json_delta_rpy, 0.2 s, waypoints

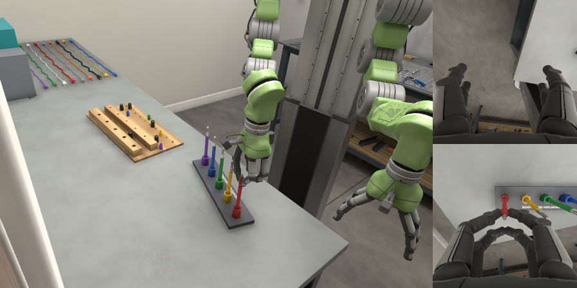R 477 64 148, 1 0 -100, -43 -90 0, 7, tips 18 -11 146, 18 12 146, -18 6 143, -18 -5 143. L 452 377 178, 0 0 -100, 0 -100 0, 126, tips 18 74 147, 18 -74 147, -18 -74 147, -18 74 147. Base. Camera 1054 394 670, -67 -51 -54, -65 76 8

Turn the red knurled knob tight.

{"right": {"position": {"x": 5.8, "y": 7.1, "z": 0.2}, "rotation": {"roll": -0.1, "pitch": 0.0, "yaw": -29.5}, "grip": 0.00, "thumb": {"thumb_x": 0.1, "thumb_y": 11.9, "thumb_z": -5.4}, "index": {"index_x": 0.0, "index_y": -17.9, "index_z": -8.0}, "middle": {"middle_x": 0.0, "middle_y": -11.5, "middle_z": -5.3}, "ring": {"ring_x": 0.0, "ring_y": 10.8, "ring_z": -5.7}}, "left": {"position": {"x": 0.0, "y": -0.2, "z": 0.1}}, "base": {"forward": -0.2, "left": -0.1, "turn_left": 0.0}}
